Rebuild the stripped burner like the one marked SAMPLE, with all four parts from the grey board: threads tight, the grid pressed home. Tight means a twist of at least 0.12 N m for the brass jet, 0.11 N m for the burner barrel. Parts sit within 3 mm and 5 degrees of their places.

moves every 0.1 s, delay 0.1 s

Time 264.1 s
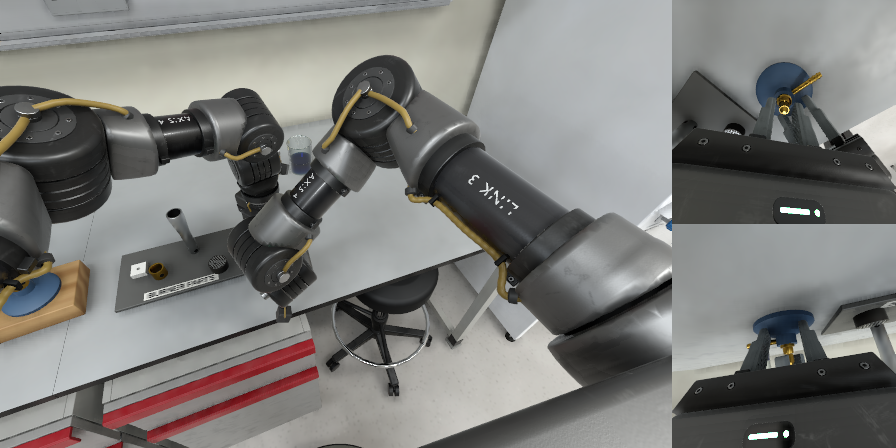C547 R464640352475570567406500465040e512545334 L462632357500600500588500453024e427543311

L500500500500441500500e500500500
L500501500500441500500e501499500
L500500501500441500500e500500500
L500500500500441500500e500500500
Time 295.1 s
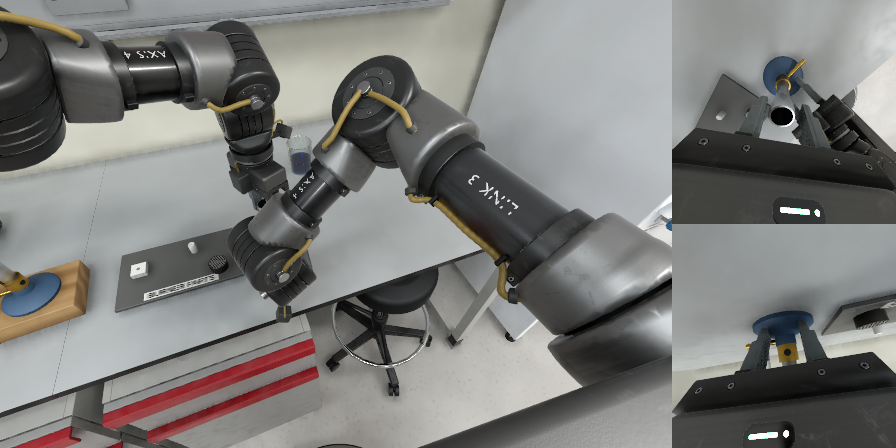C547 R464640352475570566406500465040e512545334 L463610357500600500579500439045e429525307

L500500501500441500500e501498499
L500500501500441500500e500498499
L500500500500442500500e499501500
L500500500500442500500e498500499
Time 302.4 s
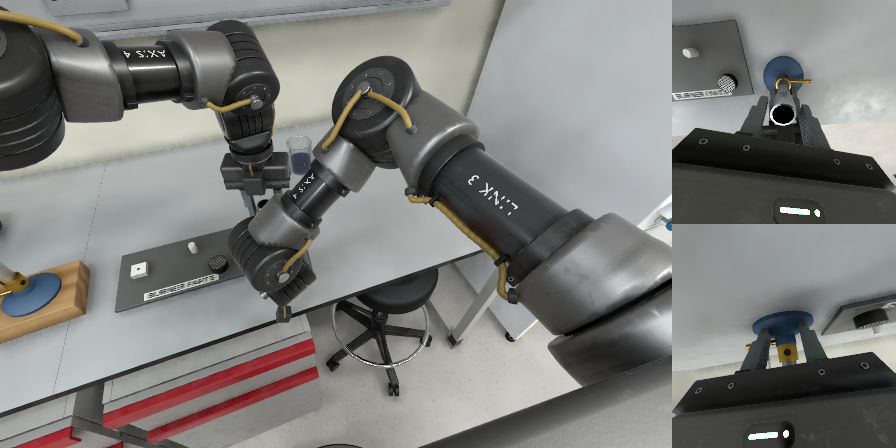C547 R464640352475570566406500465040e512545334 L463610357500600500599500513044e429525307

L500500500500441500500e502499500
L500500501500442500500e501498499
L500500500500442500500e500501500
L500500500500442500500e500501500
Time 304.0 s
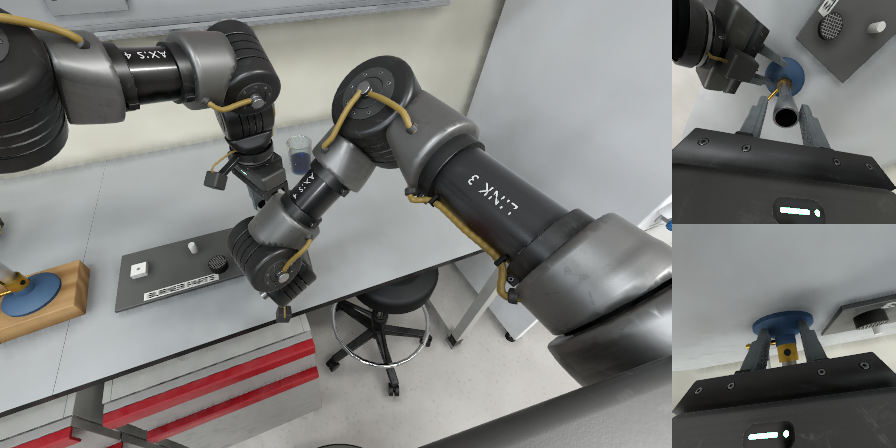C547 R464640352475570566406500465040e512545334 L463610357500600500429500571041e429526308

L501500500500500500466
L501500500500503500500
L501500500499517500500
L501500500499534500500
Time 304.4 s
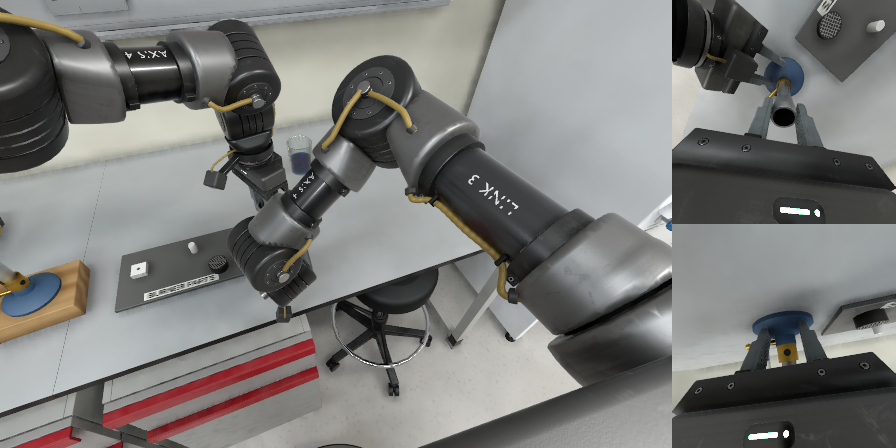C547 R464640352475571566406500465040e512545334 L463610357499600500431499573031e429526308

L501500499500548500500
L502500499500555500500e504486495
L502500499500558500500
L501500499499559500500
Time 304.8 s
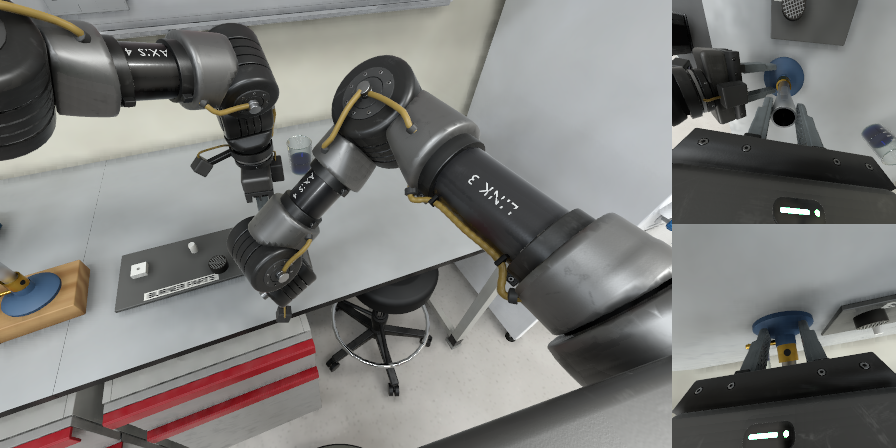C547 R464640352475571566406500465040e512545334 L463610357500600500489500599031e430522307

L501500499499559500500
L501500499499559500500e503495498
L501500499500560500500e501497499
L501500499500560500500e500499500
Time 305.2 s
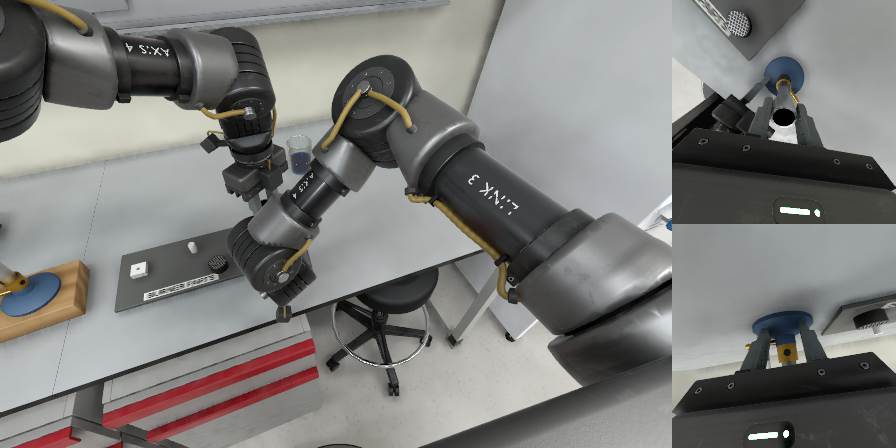C547 R464640352475571566406500465040e512545334 L463610357500600500563500578031e432518305

L501500499500560500500e500500500
L501500499500559500500e499502501
L501500499499560500500e497502500
L501501499499560500500
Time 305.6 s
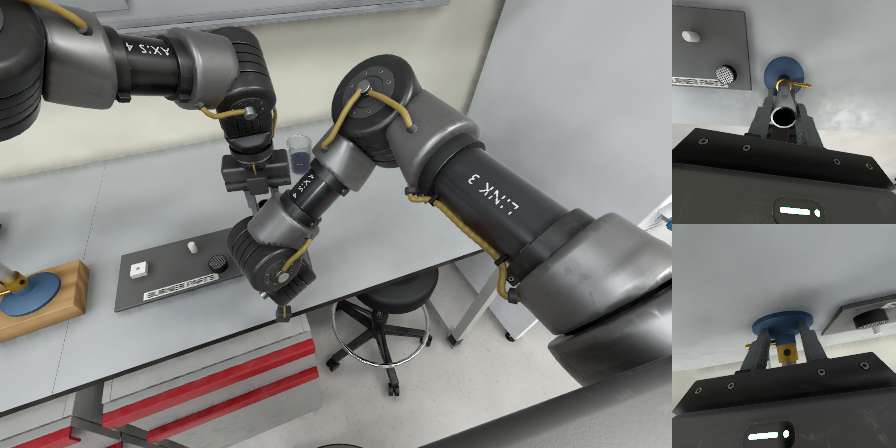C547 R464640352475571566406500465040e512545334 L463609357500600501600500509031e432518305

L501501499499560500500e499499499
L501500499500559500500e498501500
L501500499499559499500e497502501
L500501499499559499500e499499500
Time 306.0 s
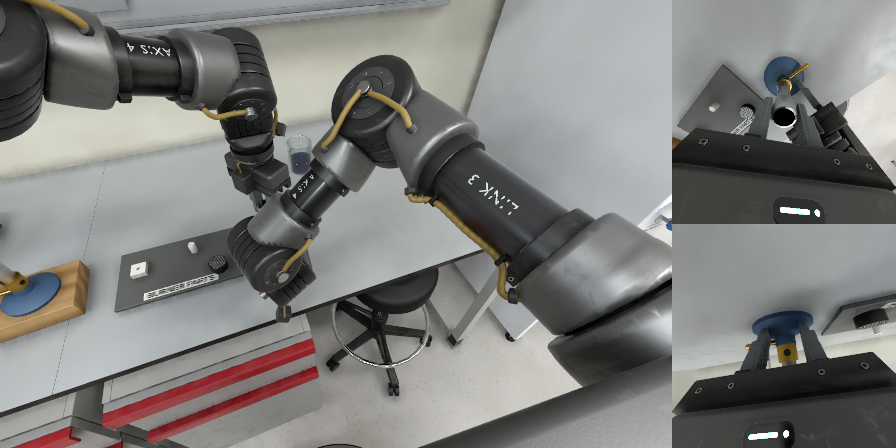C547 R464640352475570566406500465040e512545334 L463609357499600501576501435031e432518305

L501500499499560499500e500499500
L501500499499559500500e499500499
L501500499499559500500e499503501
L500500499499559500500
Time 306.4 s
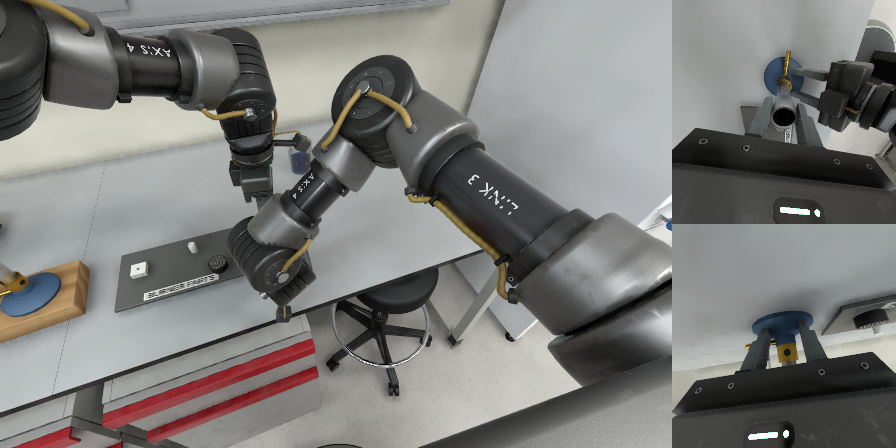C547 R464640352475571566406500465040e512545334 L463610357500600500507501400031e432518305

L500500499499560500500
L501500499499557500500
L501500498500548500500
L501500498500536500500
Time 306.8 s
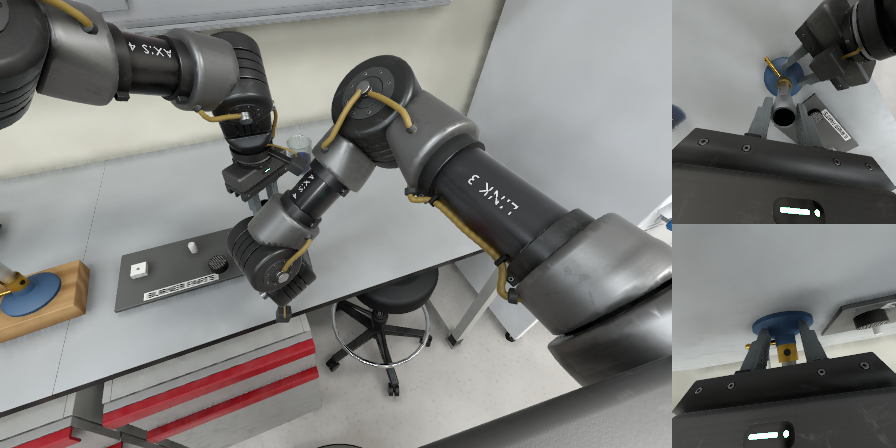C547 R464640352475571566406500465040e512545334 L463610357500600500434500424031e434516304

L500500499499521500500
L500500499499509500513
hold
hold
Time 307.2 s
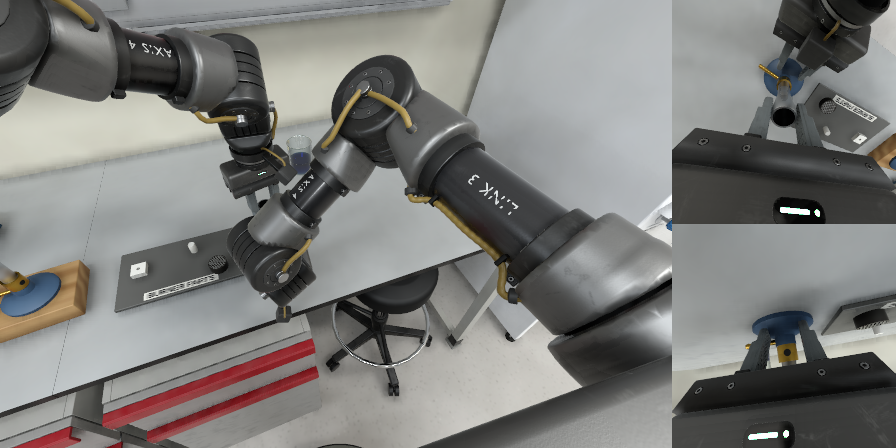C547 R464640352475571566406500465040e512545334 L463610357500600500418500443031e435513303

hold
hold
L500501501
hold
hold
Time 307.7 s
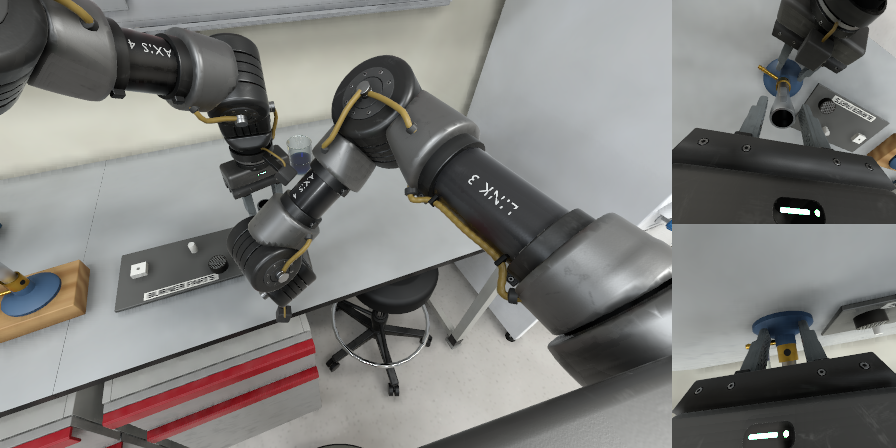C547 R464640352475571566406500465040e512545334 L463610357500600500418500443044e435513303

hold
L500500501500484500500
L500500501500466500500
L500500501500452500500
L500500500500445500500
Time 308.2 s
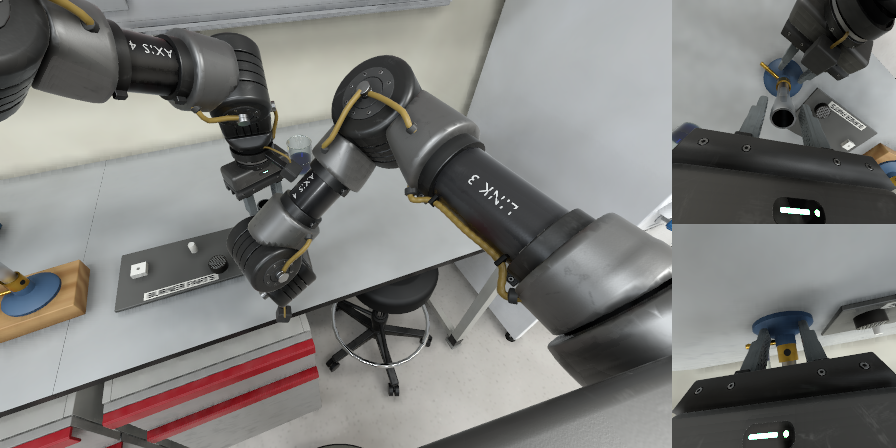C547 R464640352475570566406500465040e512545334 L463610357500600500431500427044e434515304

L500501500500442500500
L500500500500442500500
L500500501500442500500
L500500501500442500500
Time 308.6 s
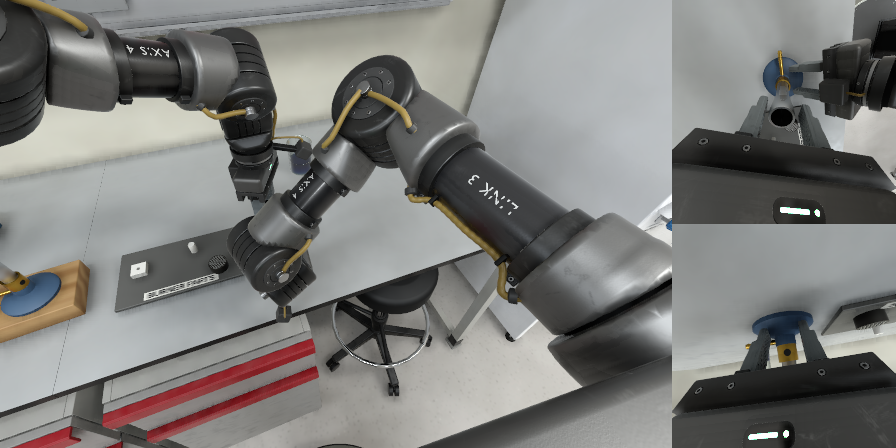C547 R464640352475571566406500465040e512545334 L463610357500600500501500400044e431519306

L500501500500441500500
L500501500500442500500
L500500501500442500500e498507502
L500500501500442500500e500501500
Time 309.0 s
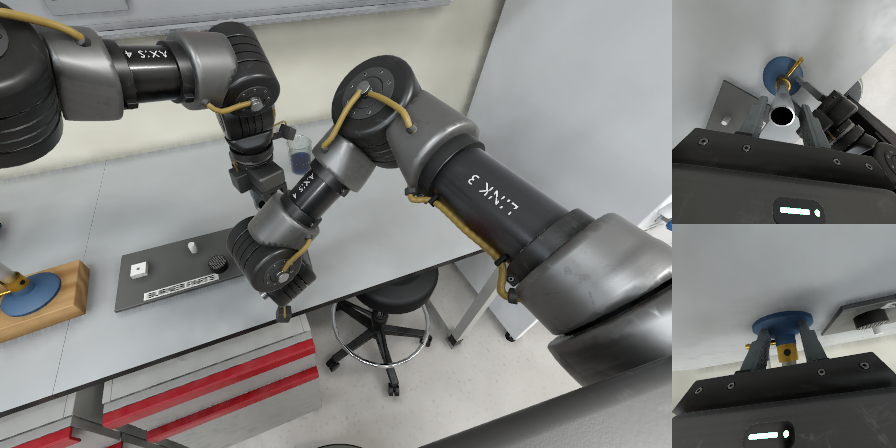C547 R464640352475571566406500465040e512545334 L463610357500600500572500431044e429525307

L500500501500442500500e501498499
L500500500500442500500e500500500
L500500500500442500500e500500500
L500500500500442500500e500497499
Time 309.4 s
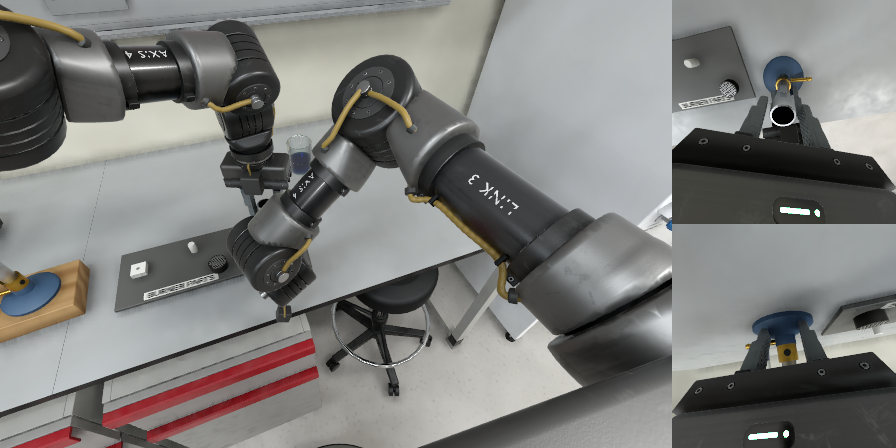C547 R464640352475570566406500465040e512545334 L463610357500600500600500503044e429525308

L500501501500442500500e501498499
L500500501500441500500
L500500501500441500500e499502500
L500500500500441500500e500498499
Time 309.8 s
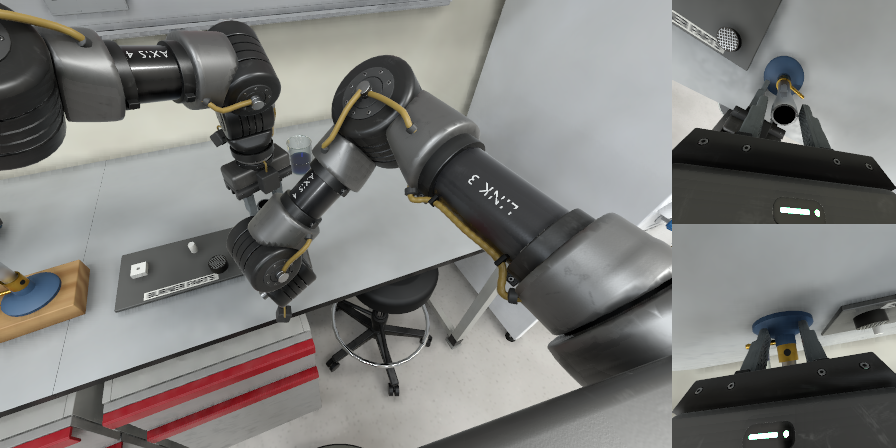C547 R464640352475570566406500465040e512545335 L463610357500600500568500573044e429525308

L500500500500441500500e501497499
L500500500500442500500e501500500
L500500501500441500500e501498499
L500501501500443500500
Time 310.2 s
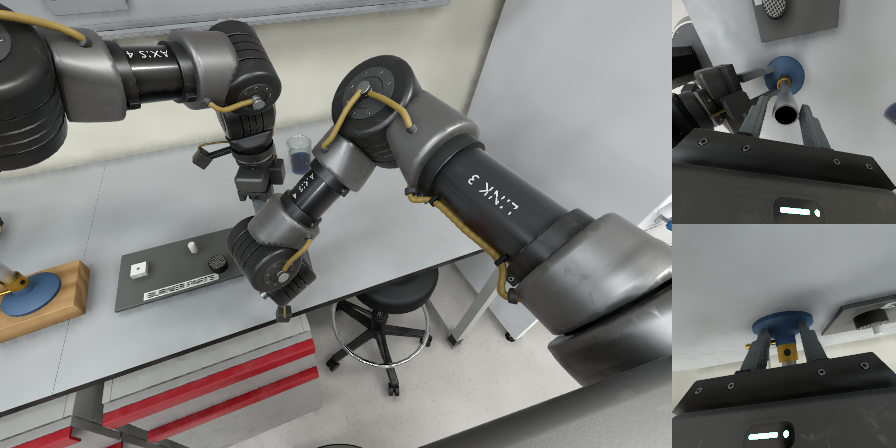C547 R464640352475570566406500465040e512545334 L463610357500600500494500600044e429525308

L500501500500453499500e500501501
L500501500500465499500
L499499500500481500500
L500500500500492500500
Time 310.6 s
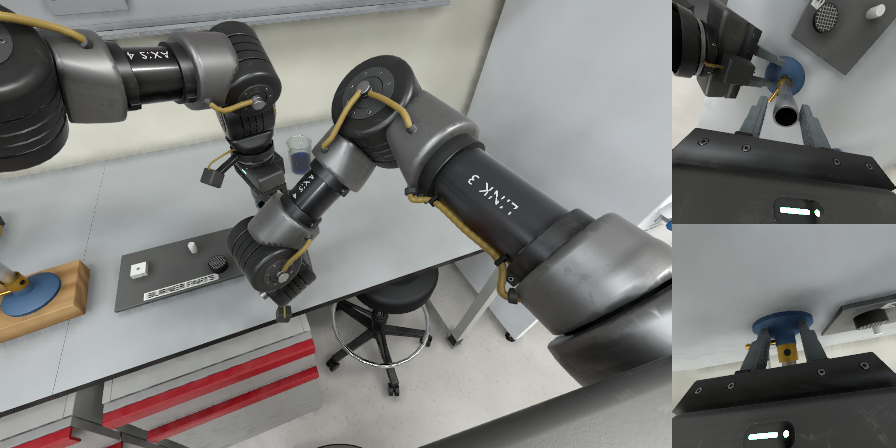C547 R464640352475571566406500465040e512545334 L463610357500600500435500576044e429525308

hold
L500500501500500500460
L499500501500501500460
L500500501500501500460
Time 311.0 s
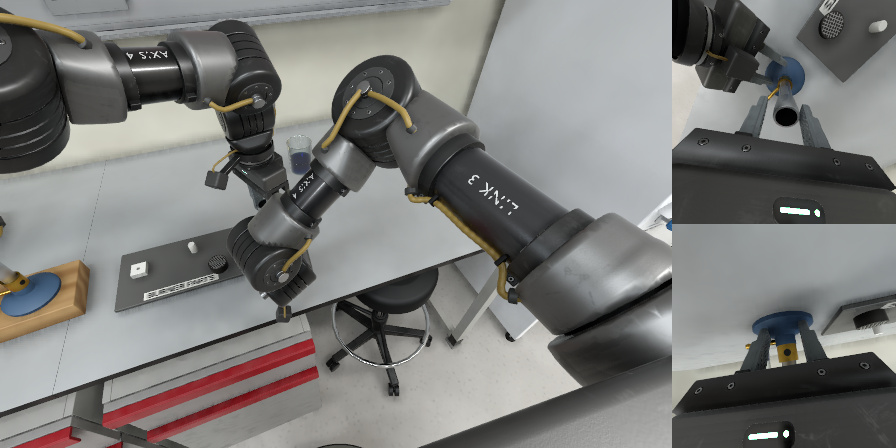C547 R464640352475571566406500465040e512545334 L463610357500600500429500571044e429526308

L500501500500500500465
hold
hold
L501501500500503500500
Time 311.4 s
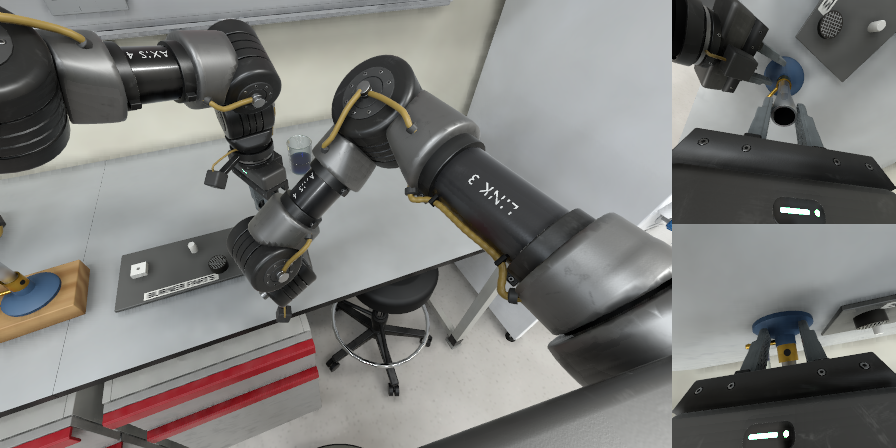C547 R464640352475571566406500465040e512545334 L463610358500600500429500571032e429526308

L501501500500517500500
L501501500500534500500e504490497
L501501499500547500500
L501501499500555500500
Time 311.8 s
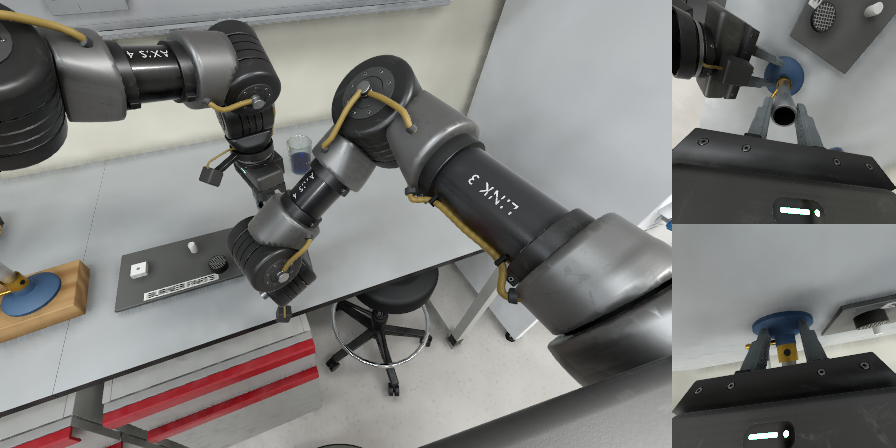C547 R464640352475571566406500465040e512545334 L463610358500600500446500584032e430524307

L501501499500558501500
L501501500500559501500
L501501500500559501500e505492497
L501501500500559500500e501497499
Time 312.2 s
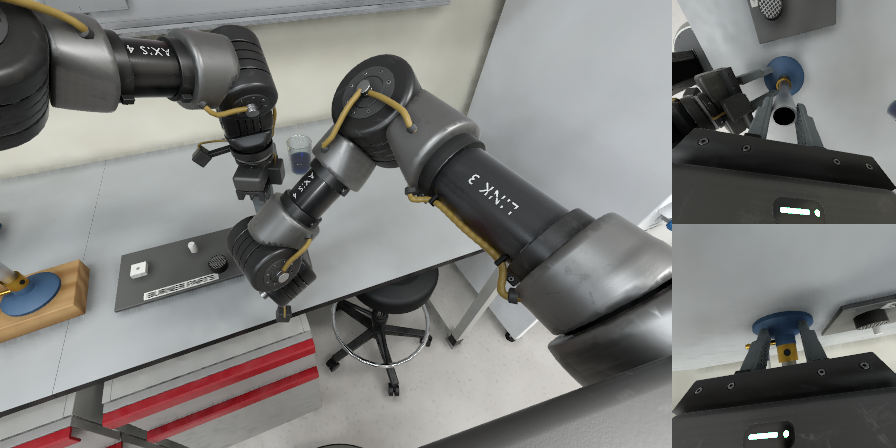C547 R464640352475571566406500465040e512545334 L463609358500600500519500598032e432519306

L501501500500559500500e499500500
L501501500500560500500e499500500
L501501500500559500500e500500500
L501501500500559500500e499499499
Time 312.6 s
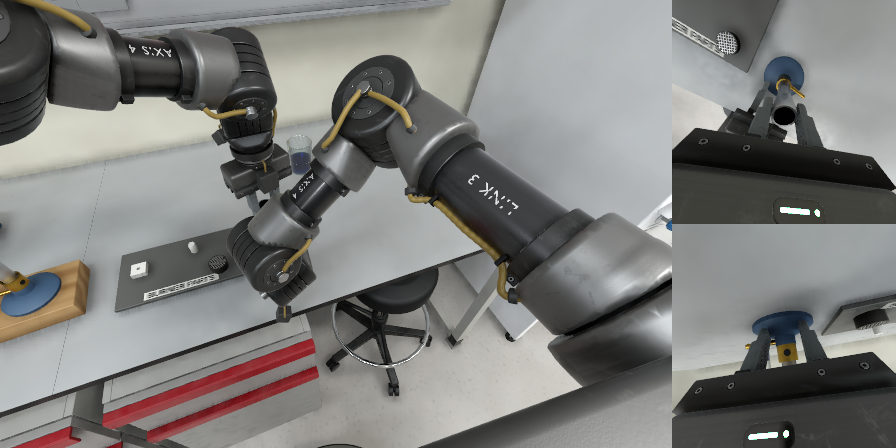C547 R464640352475571566406500465040e512545334 L463610358500600500584500555032e432519305

L501501500500559500500e499499499
L501501500500559500500e500500500
L501501500500559500500e498501500
L501501500500559500500e498501500
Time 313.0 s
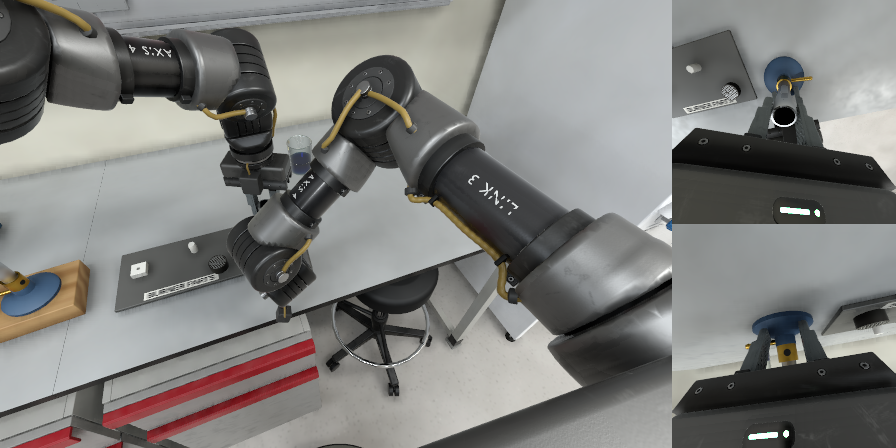C547 R464640352475571566406500465040e512545334 L463610358500600500598500479032e432518305

L501501500500559500500e499500500
L501501500500559500500e499500500
L502501499500559500500e499500500
L501501499500559500500e500500500
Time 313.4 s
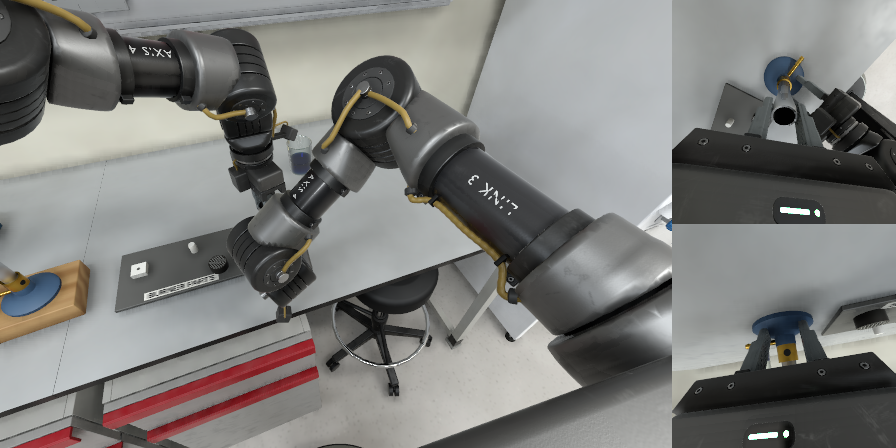C547 R464640352475571566406500465040e512545334 L463610358500600500553500415032e432519305

L501501500500559500500e500499499
L501501500499558500500e501501500
L501501500499559500500
L501501499500557500500
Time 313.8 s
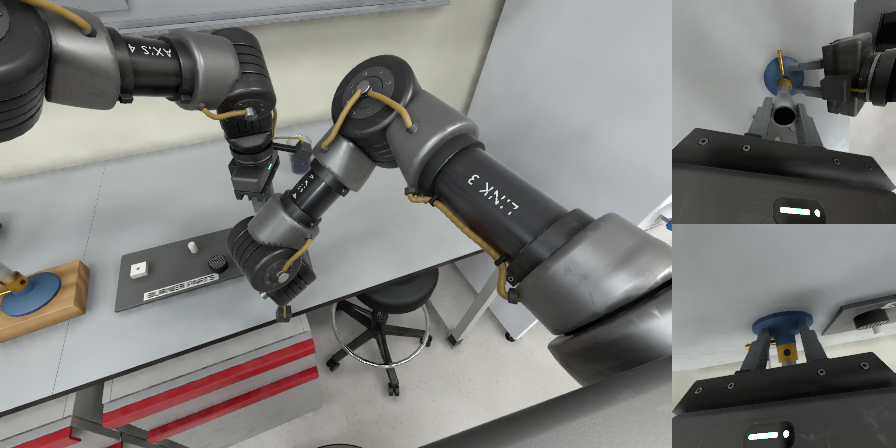C547 R464640352475571566406500465040e512545334 L463610358500600500476500403032e433518305

L501501499500548500500
L502501499500536500500
L501501499499520500500
L501501499499508500513
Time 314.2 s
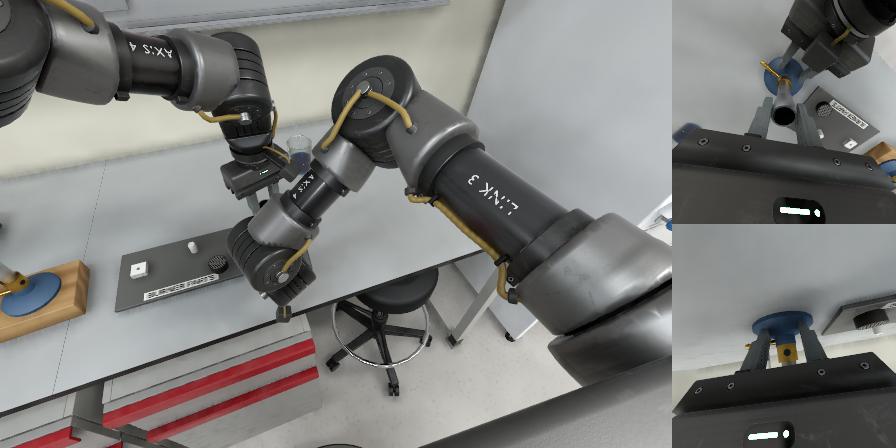C547 R464640352475571566406500465040e512545334 L463610358500600500422500438032e435515304

hold
hold
L500500500500499500500
hold
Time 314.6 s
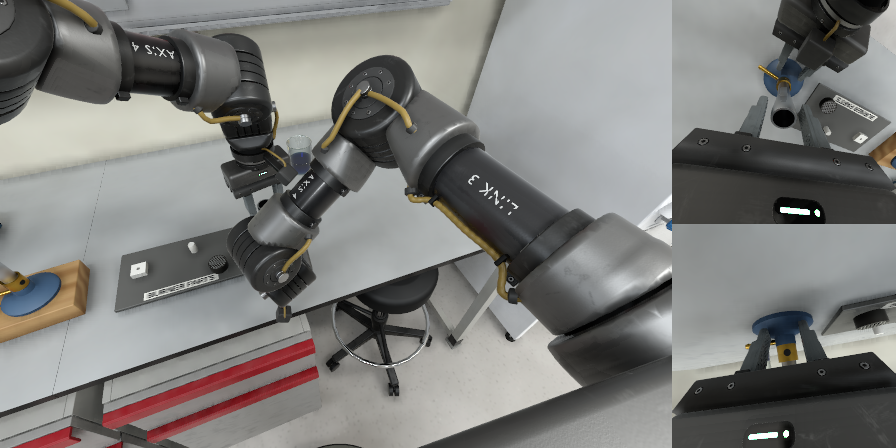C547 R464640352475571566406500465040e512545334 L463610357500600500417500444045e435515304

hold
L500500501500483500500
L500500501500466500500
L500500501500452500500
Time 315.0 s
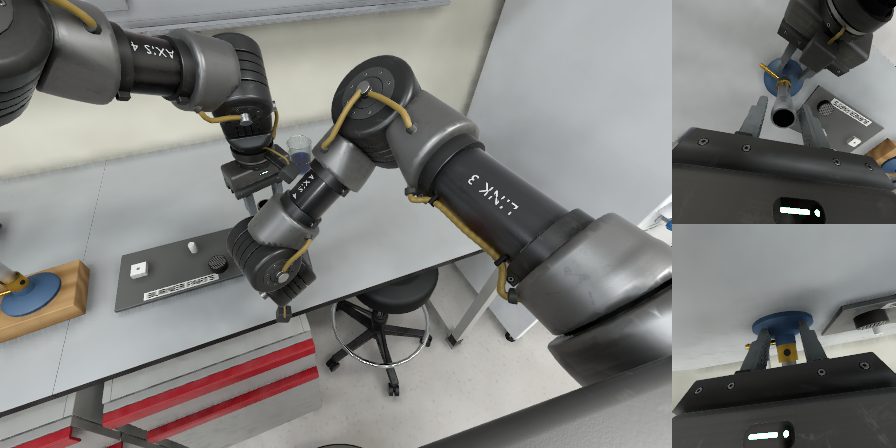C547 R464640352475571566406500465040e512545334 L463610357500600500426500433045e435515304

L500501500500445500500
L500501500500443500500
L500501500500442500500
L500500501500442500500
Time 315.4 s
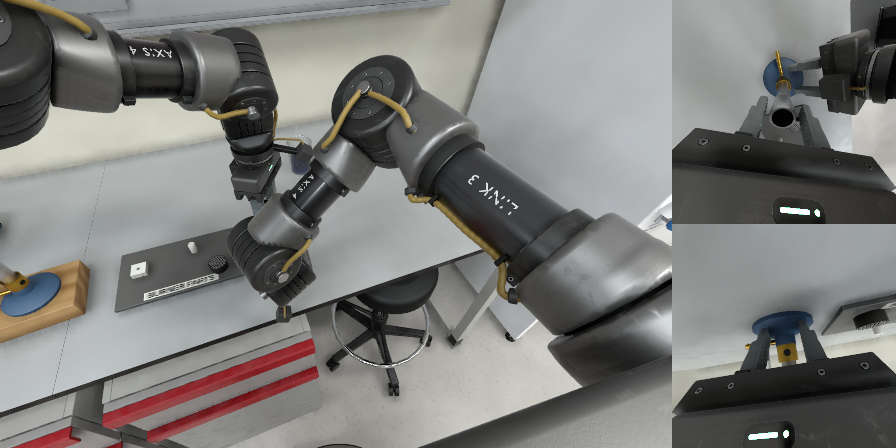C547 R464640352475571566406500465040e512545334 L463610357500600500491500400045e432519306

L500500500500442500500
L500500500500442500500
L500500500500442500500e496508502
L500501500500441500500e499503501
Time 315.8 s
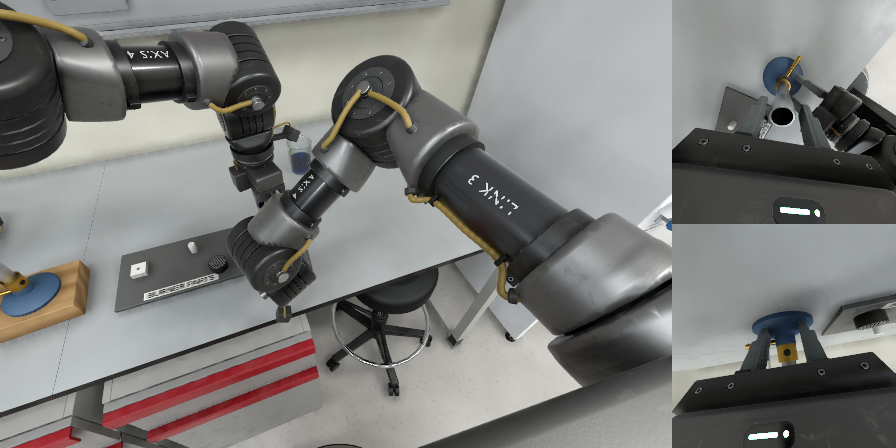C547 R464640352475571566406500465040e512545334 L463610357500600500564500424045e430525307

L500500501500441500500e500498499
L500500501500441500500e500498499
L500500501500442500500e500498499
L500501500500442500500
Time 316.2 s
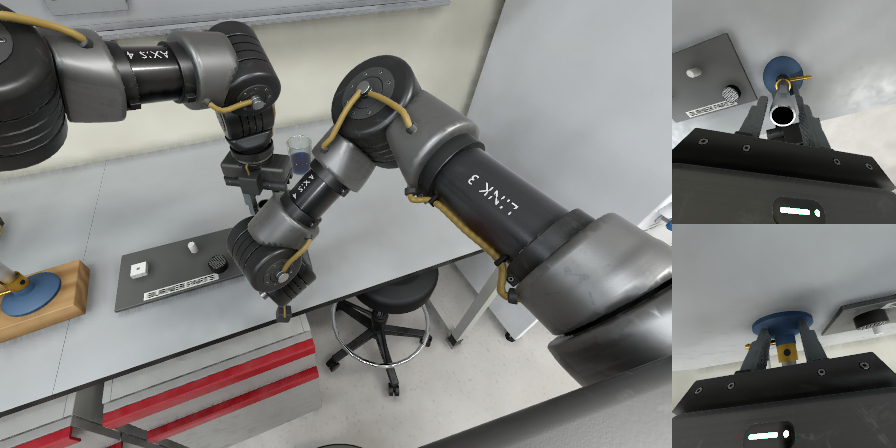C547 R464640352475571566406500465040e512545334 L463610357500600500600500494045e429525308

L500500500500442500500e499501500
L499500500500441500500e500499500
L499500501500442500500e502498500
L500501500500442500500e501499500
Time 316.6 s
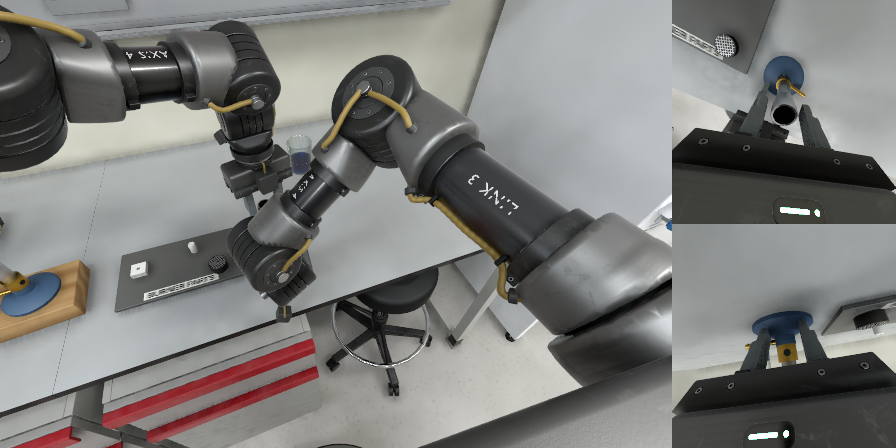C547 R464640352475571566406500465040e512545334 L463610357500600500574500567045e429525308

L500501500500441500500e501500500
L500500500500441500500e501500500
L500500501500442500500e501500500
L500500501500441500500e501500500
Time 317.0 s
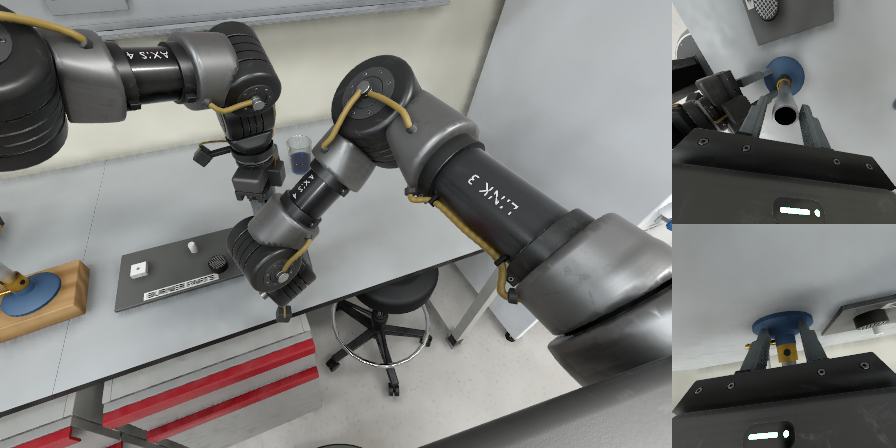C547 R464640352475571566406500465040e512545334 L463610357500600500504500600045e429525308

L500500500500444500500e500500500
L500500500500453500500e500501500
L500500500500465499500e499497499
L500500501500480499500
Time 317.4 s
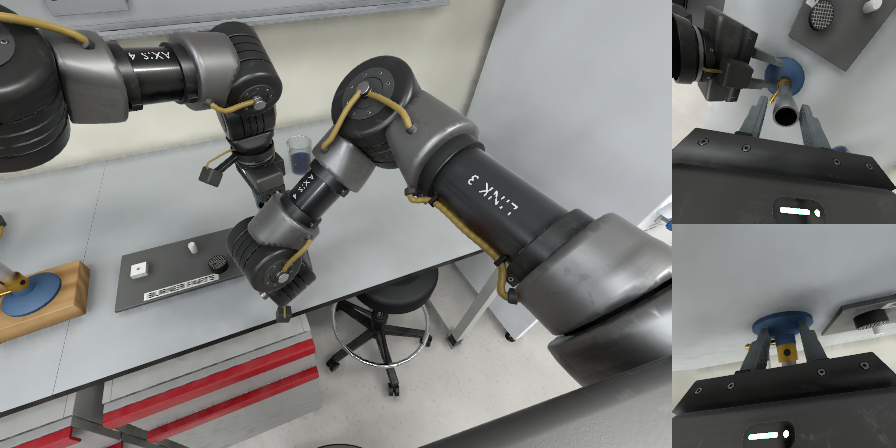C547 R464640352475571566406500465040e512545334 L463610357499600500439500579045e430525308

L500500501500492500500
hold
L500501500500500500460
L500501500500500500460
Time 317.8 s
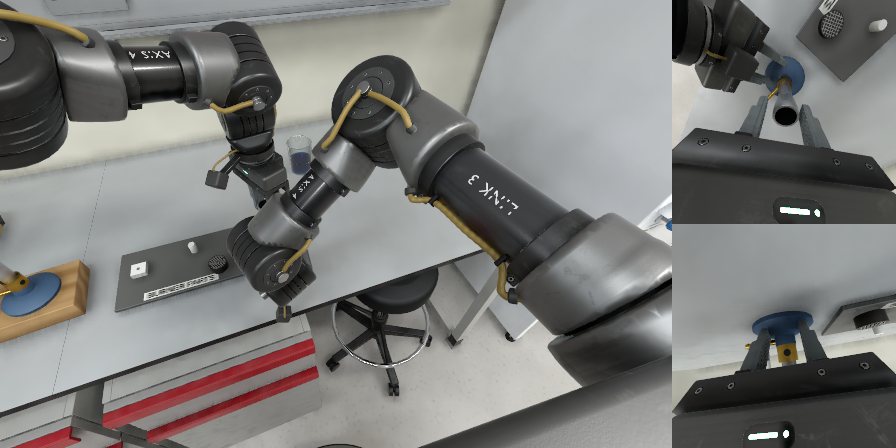C547 R464640352475571566406500465040e512545334 L463610358500600500429500571045e430525307

L500500500500500500460
L500500500500501500469
L500500500500503500500
L500500500500517500500
